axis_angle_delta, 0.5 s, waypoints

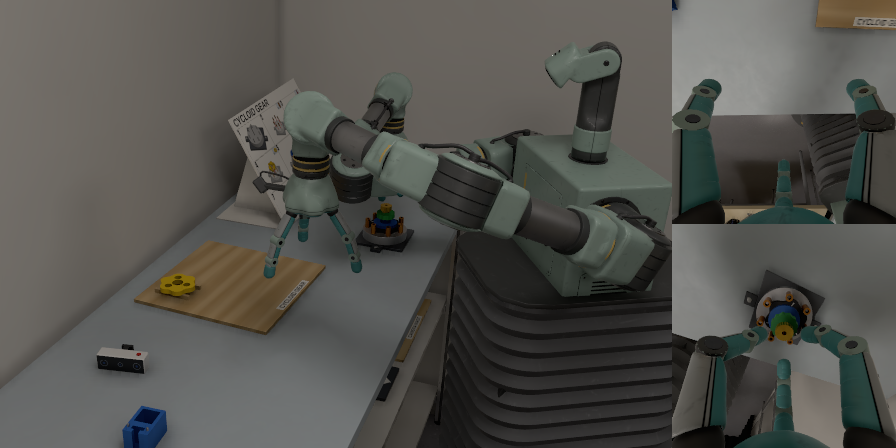R 279 -438 125, 0 0 -100, -58 -81 0, 45, tips 0 -30 147, 26 15 147, -26 15 147. L 540 74 230, 0 0 -100, 0 -100 0, 142, tips 0 82 147, 71 -41 147, -71 -41 147. Base. Camera 722 1244 842, -17 -89 -42, -98 17 3

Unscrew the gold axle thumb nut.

right position: -0.1 -0.1 -3.5; rotation: -0.01 0.01 -1.00 7.6; gripper: 4.5; thumb: 0.0 0.0 0.0; index: 0.0 0.0 0.0; middle: 0.0 0.0 0.0
left position: 0.0 0.0 0.0; rotation: -0.49 -0.85 0.18 0.1
base: 0.0 0.0 0.0
